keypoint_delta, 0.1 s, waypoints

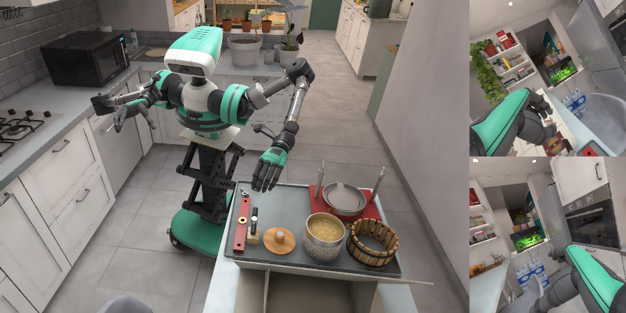R -349 512 880, 34 44 -84, -81 -32 -49, 96, tips 15 -12 123, 21 106 124, 4 106 125, -13 107 122, -28 104 102. L 68 589 651, -36 79 -49, 28 60 75, 19, tips 15 -30 124, 21 -64 125, 4 -64 125, -13 -64 122, -28 -66 109. Base. Camera 826, 0 59 81, 100 0 0

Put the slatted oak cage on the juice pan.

R500499499t500500500 L662409447527484454595483455t500500500i500499500m500499500r500500500l500500500 B500500500
